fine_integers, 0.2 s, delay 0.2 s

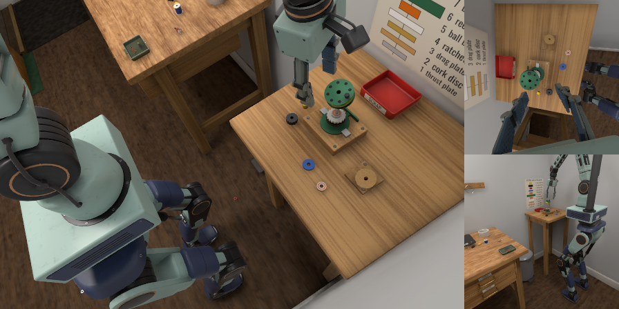R 499 -73 1029, 17 0 -99, -92 -37 -16, 68. Base. Camera 243 -357 1479, 8 48 -87, 85 -50 -19
49867,-7257,102949,-25109,17089,-2052,6817,0,0,0

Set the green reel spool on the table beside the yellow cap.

52713,-8551,101406,-24055,16351,-4232,6983,9,-2,0
